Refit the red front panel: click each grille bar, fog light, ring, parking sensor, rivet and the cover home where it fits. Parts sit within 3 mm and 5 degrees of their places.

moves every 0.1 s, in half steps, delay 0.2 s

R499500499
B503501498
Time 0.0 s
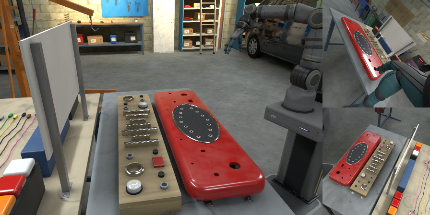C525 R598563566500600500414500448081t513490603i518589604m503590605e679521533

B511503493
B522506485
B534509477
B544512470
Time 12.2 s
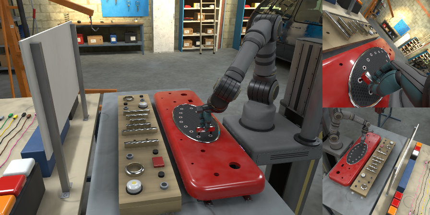C525 R541608437501600502481498598009t513528604i518550605m504550605e592524463

R497512508
R498512507
R499512501
R500514500
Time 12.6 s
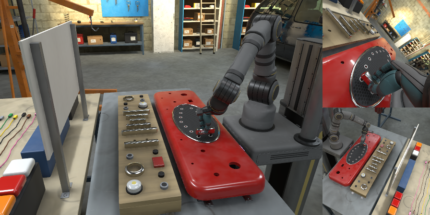C525 R540610437502600502480498598009t513528604i518550605m504550605e591524463

R499512499
R499510501
R499506501
R499500501
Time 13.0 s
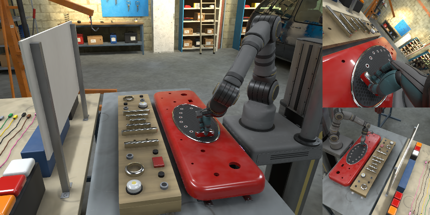C525 R540611437501600502480498598009t513528604i518550605m504550605e591524462

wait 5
R499498501
R499490501
R498478504
R497470511
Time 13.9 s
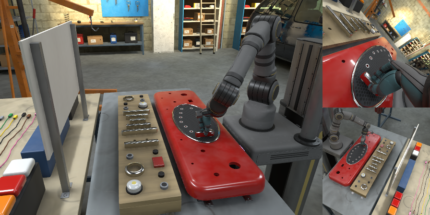C525 R540611437502600502480498598009t513528604i518550605m504550605e590524462

R495470521
R495484524
R495496521
R495504513
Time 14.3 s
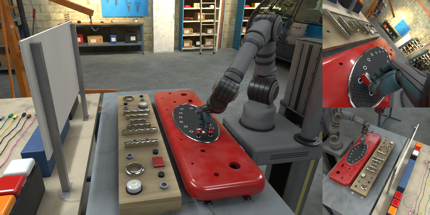C525 R540608438501600502480498598009t513528604i518550605m504550605e592524464

hold
hold
hold
R499500501
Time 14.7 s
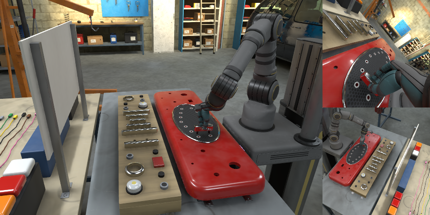C525 R540607441502600502480498598009t513528604i518550605m504550605e593523465

R499504501
R499510501
R500514503
R500516503
R499500501
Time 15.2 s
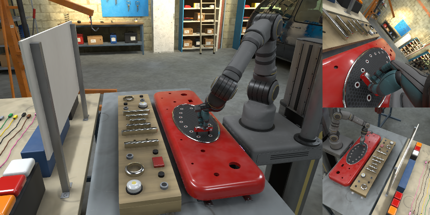C525 R540608441502600502480498598009t513528604i518550605m504550605e592523465

R499498501
hold
hold
hold
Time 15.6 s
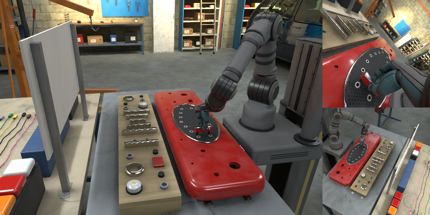C525 R540608441502600502480498598009t513528604i518550605m504550605e592523465

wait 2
R500496500
R500492500
R500490497
R500494494
R502496490501500501500
R502500487t502513496i500494498
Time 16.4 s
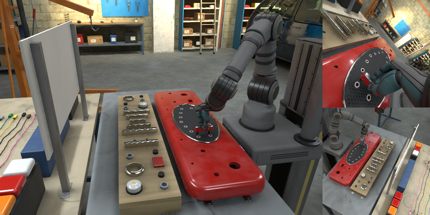C525 R540607440502600502480498598009t513528604i518550605m504550605e593523465

R503500486503500500500
R503500486
R503500486
R500500489
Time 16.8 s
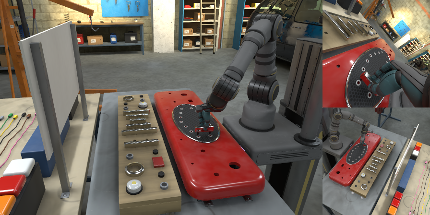C525 R540607439501600503480497598009t514528604i518550605m504550605e592523464

R500504497
R498508504
R498512507
R497514506
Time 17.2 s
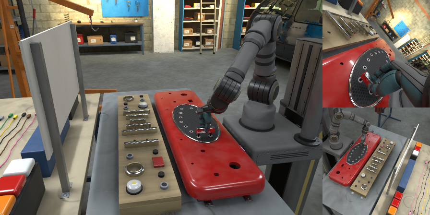C525 R541608437501600503480497598009t514528604i518550605m504550605e591524463

R497514503
R499512501
R499512501
R500510500
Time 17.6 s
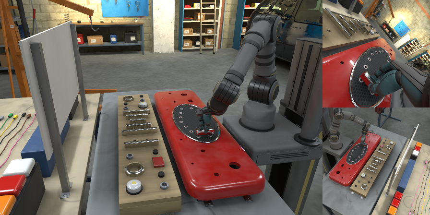C525 R540610437501600503480497598009t514528604i518550605m504550605e591524462

R499506501
hold
R499500501
hold
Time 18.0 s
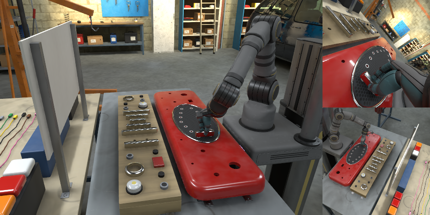C525 R540611437501600503480497598009t514528604i518550605m504550605e590525462

hold
R499504501t501516494i499491497m500494497
R499508501t502525489i498485494m500490496
R499512501t503529486i498482492m500489495
R499516501i499481492
R500520503i501481492m500489495
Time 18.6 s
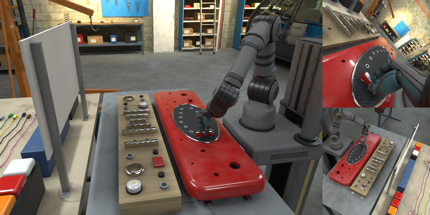C525 R540612437501600503480497598008t513529604i517550605m504549605e590525462

R501520501
hold
R497518500
hold
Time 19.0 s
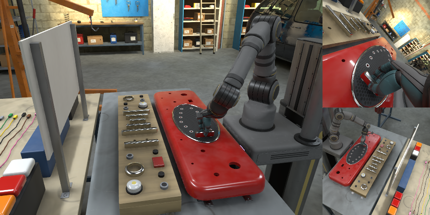C525 R541612437501600503481497598007t515528604i523549605m503548605e590525462

hold
R496510498t500516494i495490496m501495498
R496502498t500501500i499500500m500499500
R496500498t500499500i501501500m500501500
R497496500t500499500i502501500m500501500
Rt501498500i501501500m500502500
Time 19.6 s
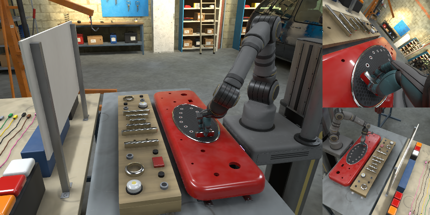C525 R541612437501600503481497598010t515527604i522550605m503549605e590525462

R499494501t500498500i501502500m500503500
R499494501t500497500i500503500m500504500
R499490501
R499478501t499498500i497503500m500503500
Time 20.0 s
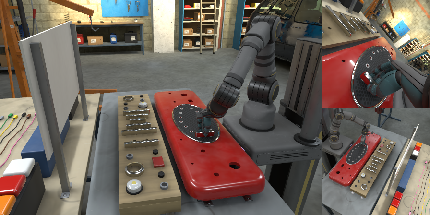C525 R540612437501600503480497598015t515525604i524552605m503552605e590525462

R490464504i497502500
R457464516t499499500i496501500
R419474528t499500500i497501500
R386486540i497501500
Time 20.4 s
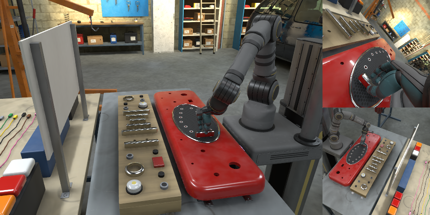C525 R540608437501600503480497598020t514523604i521556605m503556605e591524463

R369494545499502501500i498500500
R362498549497502503500t499500500i499500500
R360500550497504503500
R359500549496504501500
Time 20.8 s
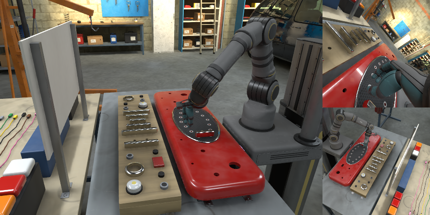C525 R523605443502600503481497598021t513523604i518556605m503556605e586526462

R359500549
R360502550497502503500
R364504549
R376510544497500503500
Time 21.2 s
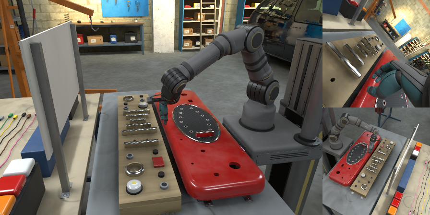C525 R501605450502600501483499599021t513523604i518556605m503556605e575532459

R394516537
R427524525
R456528514
R480522508500500503500
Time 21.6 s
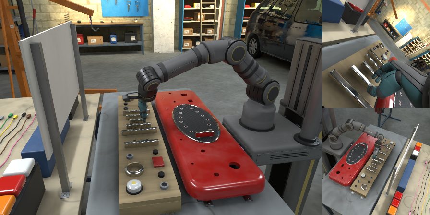C525 R480607457501600500484500599021t513523604i518556605m503556605e559544458

hold
hold
hold
R500500500
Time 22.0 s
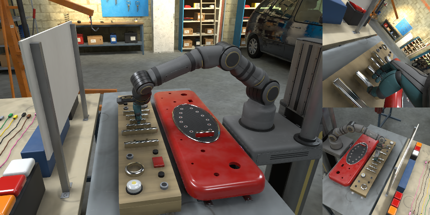C525 R478610458500600500484500599021t513523604i518556605m503556605e557547458

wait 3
R500512503
R500524503
R500532503
R499530501
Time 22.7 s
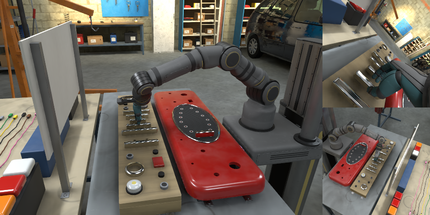C525 R478612458500600500484500599021t513523604i518556605m503556605e557547458

R500520500
hold
hold
Rt500502500i500497500m500497500
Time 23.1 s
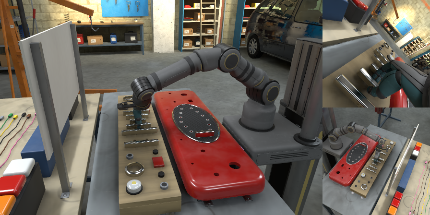C525 R478616458500600500484500599021t513523604i518556605m503556605e557548457

R500500503t500504500i500495500m500495500
Rt500504500i500495500
Rt500504500i500495500m500495500
Rt500504500i500495500m500495500
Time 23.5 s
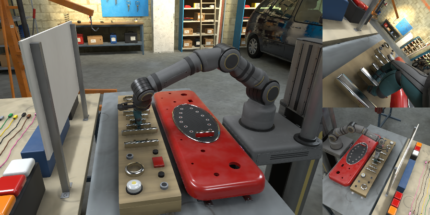C525 R478616458500600500484500599015t513525604i518553605m503553605e557548457

Rt500499500i500499500m501500500
Rt500505499i500497499m501499499
Rt501511496i499494497m500497498
Rt501514496i499492497m500496498
hold
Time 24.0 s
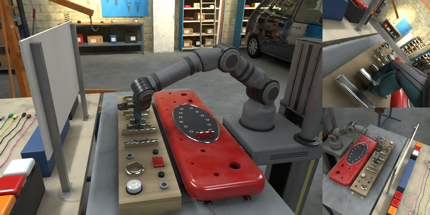C525 R478616458500600500484500599010t513527604i518550605m504550605e557548457

Ri500491497m500495498
hold
hold
R500488500
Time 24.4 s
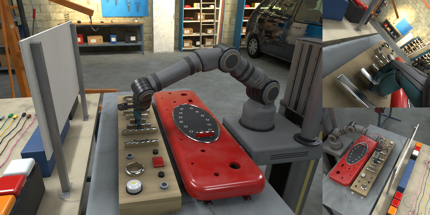C525 R478616458500600500484500599009t513528604i518549605m503550605e557548457

R500478500
R499464501
R500458500
R504448502
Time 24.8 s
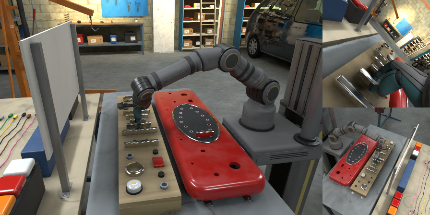C525 R478613458500600500484500599009t513528604i518549605m503550605e557547457

R516444499
R544442494
R575448489
R606464484
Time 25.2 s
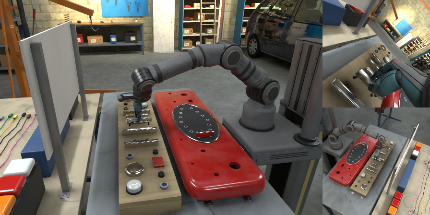C525 R479606458500600500484500599009t513527604i518549605m503550605e558546458

R625480483
R633492481501500499500
R636498481t502513495
R638500479
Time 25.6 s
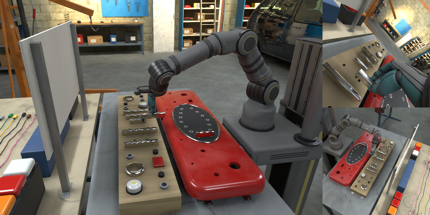C525 R495601455499600500483500599009t513527604i518549605m503550605e570534459

R638500479
R636500481
R631500481501500499500
R619506483
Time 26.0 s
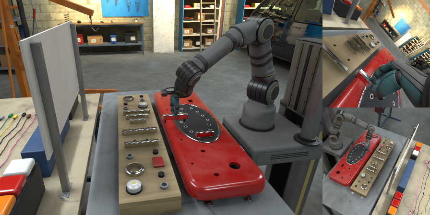C525 R517600452499600501483499599009t513528604i518549605m503550605e584526464

R599512485
R568520490
R540524495
R517518498
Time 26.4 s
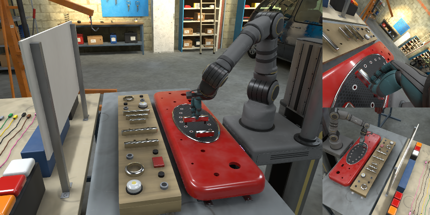C525 R535601449499600501483499599009t513528604i518549605m503550605e595522470

hold
hold
hold
R499500501
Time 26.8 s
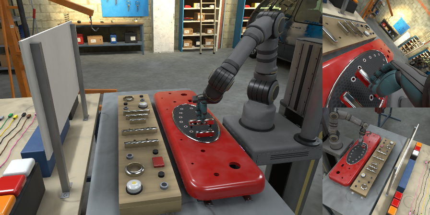C525 R539604448500600501483499599009t513528604i518549605m503550605e596522470

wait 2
R500502500
R499506499499500499500
R500510497
R500512494500498497500
R500514497500498497500
R499514501
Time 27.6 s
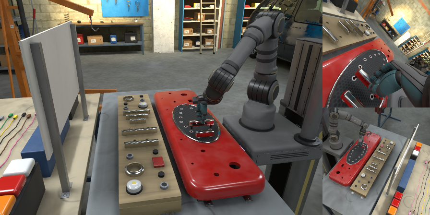C525 R539605448500600501483499599009t513528604i518549605m503550605e596522470

R497514506
R497512508
R497512506
R500512503
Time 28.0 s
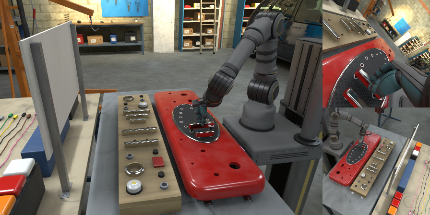C525 R539608448501600501482499598009t513528604i518549605m503550605e595522469

R500512500
R500512500
hold
R499506501
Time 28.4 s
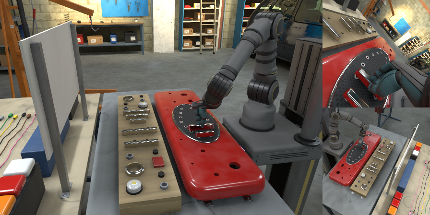C525 R539610448501600501482499598009t513528604i518549605m503550605e594522468

hold
hold
hold
R500504503t503520492i498486494m501493497
R500508503t504529487i498481491m501490496
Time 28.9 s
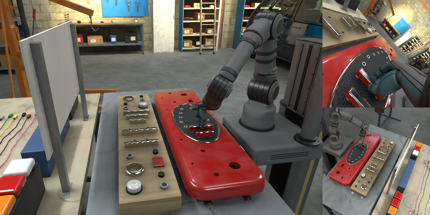C525 R539610448501600501482499598009t513528604i518549605m503550605e594522468

R500514503t504529486i499480491
R499518501i499481491
R499520501t504529486
R500520503
R500520503
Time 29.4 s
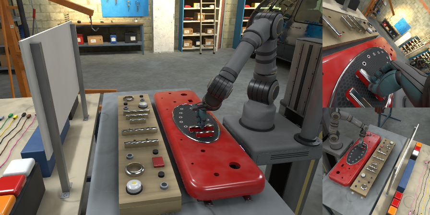C525 R539611448501600501482499598008t513528604i518548605m504549605e594522468

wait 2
R500512503t502523491i498486494m500493497
R500504503t500508498i499495498m500498499
R500500503t500499500i501500500m500501500
R500498503t500499500i501501500
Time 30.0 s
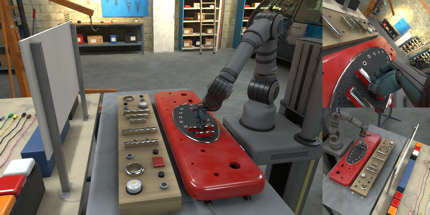C525 R539611448501600501482499598008t513528604i517548605m504548604e594523468

Rt500499499i501502500m500502500
R499496501t500499499i500503500m500503500
R499496501t500498500i500503500m500503500
R499492501t500497500i500503500m500503500
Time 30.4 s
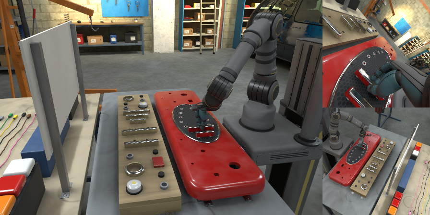C525 R539611448501600501482499598012t513525604i518550605m504550604e594523468

R499478501t500498500
R493466498t500499500i500503500m500502500
R464466488m500502501
R431474474m500502501
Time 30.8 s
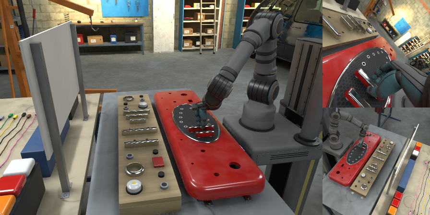C525 R539610448501600501482499598018t513522604i518553605m504553604e594522468

R398488462
R382494455499500501500
R374500452
R372500450t499500501
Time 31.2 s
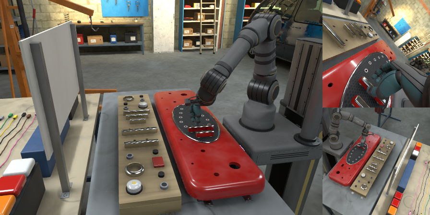C525 R531605445502600501482499598021t513522604i518555605m504555605e590524465

R372502450
R372502450498502504500
R374502452t500501500
R378504453
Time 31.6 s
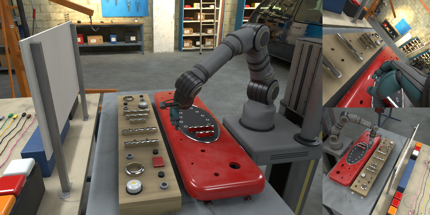C525 R508605436501600501483500599021t513522605i518555605m504556605e573535453

R389510459499500501500
R407518467
R437524477
R464526488
